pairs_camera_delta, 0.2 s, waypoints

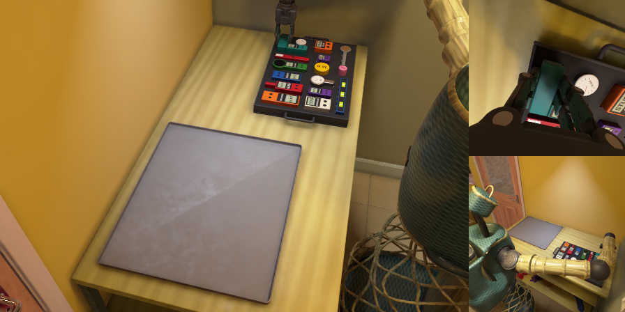R 208 -490 1865, 1 67 74, 97 18 -17, 36. Base. Camera 1899, 0 -68 -73

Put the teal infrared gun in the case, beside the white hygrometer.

position x=+0 y=+3 z=+4 rotation rx=-0.1 ry=+0.0 rz=+0.0 grip=-6 | base forward=+0 left=+0 turn_left=+0.0
